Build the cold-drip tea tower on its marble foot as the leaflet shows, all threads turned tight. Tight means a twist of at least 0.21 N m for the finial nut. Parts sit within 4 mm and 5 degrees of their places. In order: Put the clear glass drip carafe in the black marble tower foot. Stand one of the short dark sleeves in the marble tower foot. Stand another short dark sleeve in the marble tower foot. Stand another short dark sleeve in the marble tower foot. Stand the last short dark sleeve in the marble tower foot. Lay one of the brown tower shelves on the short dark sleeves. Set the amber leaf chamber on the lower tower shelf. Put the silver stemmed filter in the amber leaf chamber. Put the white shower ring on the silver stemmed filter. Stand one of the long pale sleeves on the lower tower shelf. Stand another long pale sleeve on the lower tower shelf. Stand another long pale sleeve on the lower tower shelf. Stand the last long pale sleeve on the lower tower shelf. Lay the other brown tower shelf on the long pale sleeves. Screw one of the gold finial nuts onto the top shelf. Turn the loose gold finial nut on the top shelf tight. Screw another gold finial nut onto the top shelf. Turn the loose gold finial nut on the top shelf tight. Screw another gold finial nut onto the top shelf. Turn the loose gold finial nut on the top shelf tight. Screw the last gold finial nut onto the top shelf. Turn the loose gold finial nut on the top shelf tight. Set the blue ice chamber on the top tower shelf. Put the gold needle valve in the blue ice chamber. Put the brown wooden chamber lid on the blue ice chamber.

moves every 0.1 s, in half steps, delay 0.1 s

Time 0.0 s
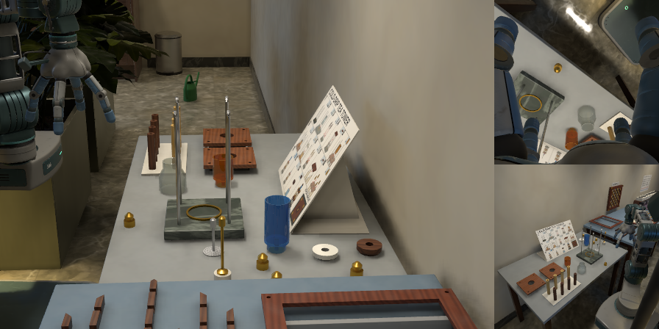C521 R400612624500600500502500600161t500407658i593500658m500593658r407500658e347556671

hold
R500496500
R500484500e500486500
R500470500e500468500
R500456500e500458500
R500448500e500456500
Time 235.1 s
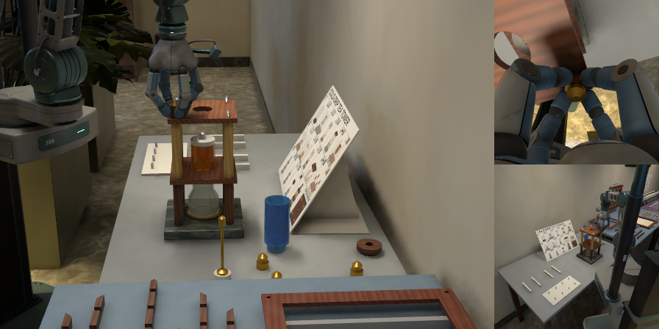C521 R462606617500600500414500449021t500480656i520500656m500519657r480500656e399527650

R501498502499530498500
R501498502499556498500
R501496502500544500500
hold
hold
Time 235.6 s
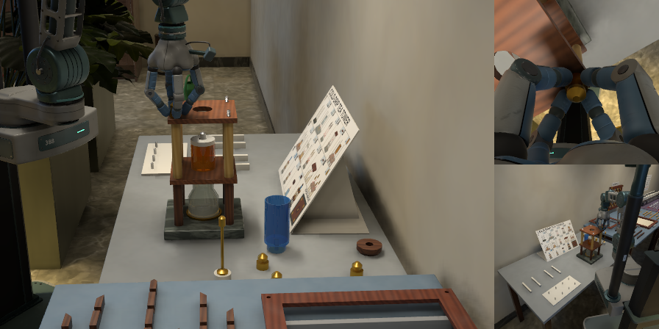C521 R462606617500600500403500474021t500480656i520500656m500519657r480500656e399527651

hold
Rt500506497i489500495m500489494r511500495
Rt500499500i499500500m500499500r499500500
R501494502t500498500i502500500m500502500r498500500
Rt500496500i504500500m500504500r496500500
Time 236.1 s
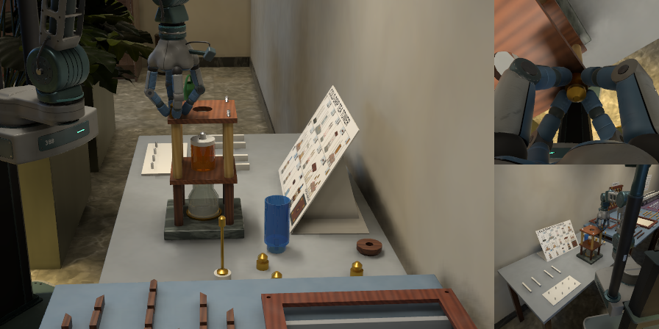C521 R462605617500600500403500474023t500479656i521500657m500521657r479500657e399527651

Rt500491500i509500499m500510499r491500499
R500500500t500492501i510500500m500511499r491500500
Rt500494501i507500500m500508500
R499496498i503500501m500503501r496500501
R499480498
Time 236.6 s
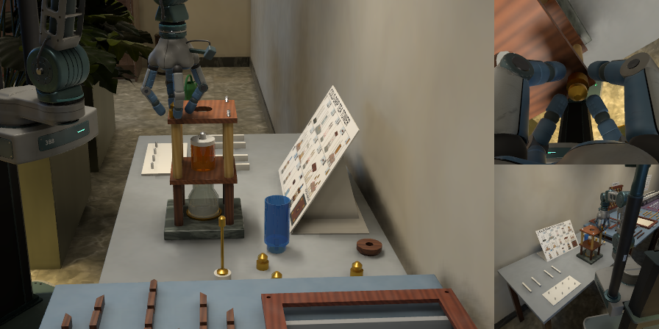C521 R462605618500600500403500474043t500470657i531500657m500532657r470500657e399526651

R500462500
R500450500e494498497
R500450500e495500496
R499460498e499500498
R500472500
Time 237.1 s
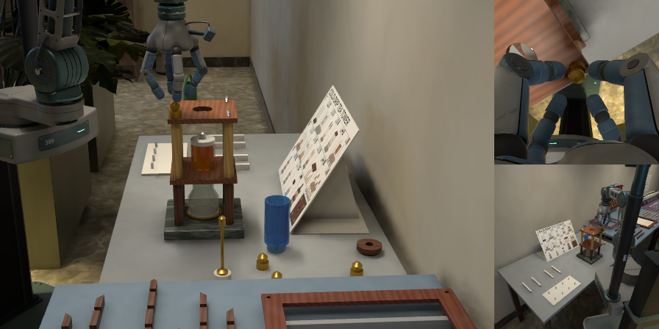C521 R462594617500600500403500474044t500469657i531500657m500532658r469500657e398526651

R501486502
hold
hold
B500500499
B501500491
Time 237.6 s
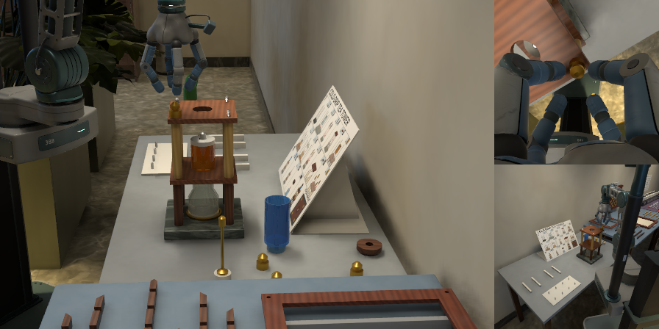C521 R462592618500600500403500474044t500469657i531500657m500532658r469500657e398526651

B503500479
R498500497 B505500465
B506500453
B507500444
R499500498 B508499436
